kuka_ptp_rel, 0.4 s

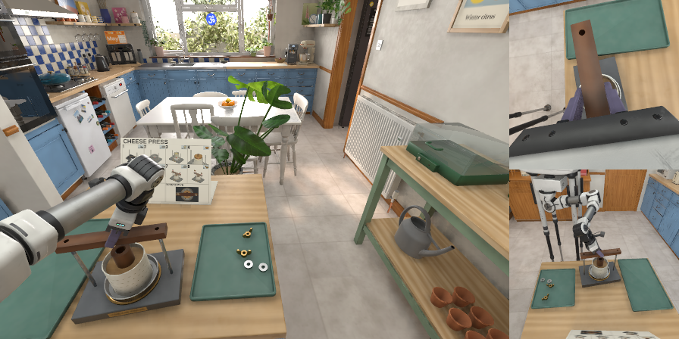R joints -87 105 95 99 105 99 -118, 613 433 226, -17 53 -83, 95 31 0, 37. Torso joints 677. Base. Camera 259 12 690, 84 11 -53, 13 -99 0

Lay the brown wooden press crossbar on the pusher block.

PTP_REL {A1 0.10, A2 -0.65, A3 0.78, A4 0.20, A5 0.68, A6 -0.51, A7 -0.53}
GRIP(27.8)
